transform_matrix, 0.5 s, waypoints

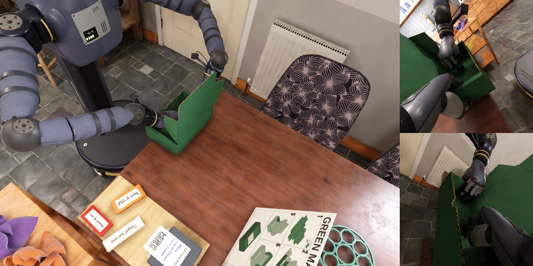R 492 -19 766, 17 13 -98, 48 86 20, 0, tips 13 49 121, 21 44 123, 5 52 125, -12 50 121, -27 53 110. L 496 130 774, 1 -7 -100, -4 100 -7, 4, tips 16 -39 122, 22 -57 124, 4 -59 123, -13 -60 121, -27 -61 109. Base. Camera 864 -444 1612, -28 47 -84, 81 59 6
right matrix: -0.863 0.477 0.167 0.492 0.499 0.856 0.134 -0.019 -0.079 0.199 -0.977 0.766; gripper: 0.000; thumb: 0.013 0.049 0.121; index: 0.021 0.044 0.123; middle: 0.005 0.052 0.125; ring: -0.012 0.050 0.121; little: -0.027 0.053 0.110
left matrix: -0.999 -0.036 0.013 0.496 -0.037 0.997 -0.071 0.130 -0.010 -0.071 -0.997 0.774; gripper: 0.004; thumb: 0.016 -0.039 0.122; index: 0.022 -0.057 0.124; middle: 0.004 -0.059 0.123; ring: -0.013 -0.060 0.121; little: -0.027 -0.061 0.109
base: 0.000 0.000 0.000

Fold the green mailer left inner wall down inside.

right matrix: -0.860 0.488 0.146 0.492 0.505 0.856 0.114 -0.025 -0.069 0.171 -0.983 0.741; thumb: 0.019 0.074 0.108; index: 0.019 0.033 0.117; middle: 0.005 0.041 0.121
left matrix: -0.999 -0.036 0.000 0.498 -0.036 0.997 -0.068 0.129 0.003 -0.067 -0.998 0.771; gripper: 0.010; thumb: 0.016 -0.036 0.122; index: 0.021 -0.062 0.124; middle: 0.004 -0.063 0.123; ring: -0.013 -0.064 0.121; little: -0.027 -0.065 0.109
base: 0.000 0.000 -0.001
